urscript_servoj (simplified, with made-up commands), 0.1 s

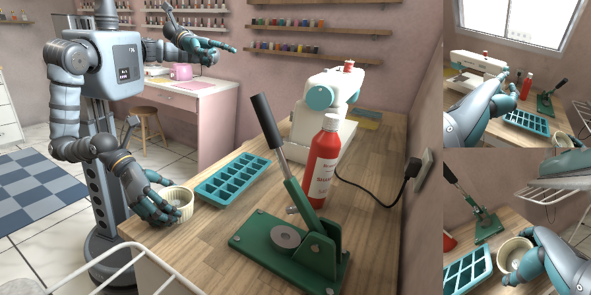R joints -7 13 21 117 17 -52 66, 477 -324 835, 70 40 -59, 50 -87 0, 89, tips 15 -5 124, 21 98 125, 4 98 125, -12 98 122, -28 98 105. L joints 84 34 -61 139 38 -91 125, 417 -27 1105, 38 -71 -60, -93 -32 -20, 0, tips 32 -83 87, 26 -144 96, 5 -40 64, -9 -37 59, -21 -38 54. Torso joints 672. Camera 726 -722 1208, -29 85 -45, 94 34 4
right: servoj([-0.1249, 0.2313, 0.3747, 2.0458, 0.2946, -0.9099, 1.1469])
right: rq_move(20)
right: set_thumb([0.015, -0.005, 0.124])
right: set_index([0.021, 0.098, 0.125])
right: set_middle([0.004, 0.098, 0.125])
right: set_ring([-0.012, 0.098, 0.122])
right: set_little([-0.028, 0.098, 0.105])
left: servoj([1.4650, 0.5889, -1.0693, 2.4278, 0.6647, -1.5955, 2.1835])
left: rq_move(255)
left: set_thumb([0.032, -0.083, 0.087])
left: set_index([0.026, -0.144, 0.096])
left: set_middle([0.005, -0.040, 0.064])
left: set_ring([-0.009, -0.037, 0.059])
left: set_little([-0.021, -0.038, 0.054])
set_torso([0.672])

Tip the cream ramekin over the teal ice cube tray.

right: rq_move(65)
right: set_thumb([0.015, 0.002, 0.125])
right: set_index([0.021, 0.096, 0.125])
right: set_middle([0.004, 0.092, 0.125])
right: set_ring([-0.012, 0.091, 0.122])
right: set_little([-0.028, 0.094, 0.107])
left: set_little([-0.021, -0.038, 0.055])
